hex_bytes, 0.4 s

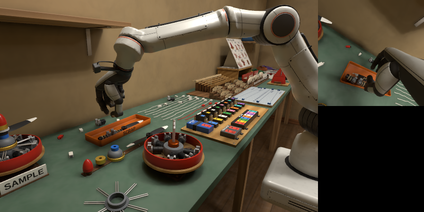R -178 263 722, 4 100 4, -69 0 73, 13, tips 24 42 155, 25 92 157, 9 62 105, -14 59 92, -31 57 83. Base. Camera 334, 0 29 96, 100 -1 0

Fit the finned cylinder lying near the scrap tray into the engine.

77BBFD8BE7F17FA660E738008008008008008008008008008017F280C8067F580F800800800
